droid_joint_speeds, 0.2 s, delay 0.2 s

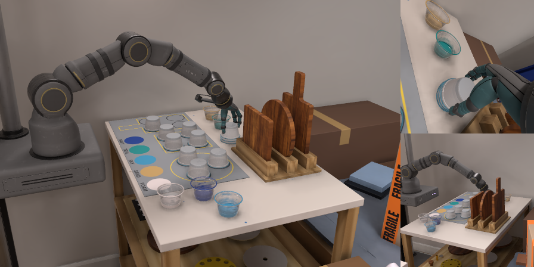R joints -8 60 3 64 20 22 -39, 666 138 50, 3 -6 -100, 87 49 0, 68, tips 13 -1 105, 20 79 105, 6 79 105. Torso joints 539. Base. Camera 53 -1148 616, 33 86 -38, 93 -36 0

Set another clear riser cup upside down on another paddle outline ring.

[0.00, 0.00, 0.00, 0.00, 0.00, 0.00, 0.00, 0.36, 0.001, 0.054, 0.000, 0.000, -0.053, 0.000, 0.000, -0.056, 0.000, 0.000, 0.000, 0.000, 0.00]
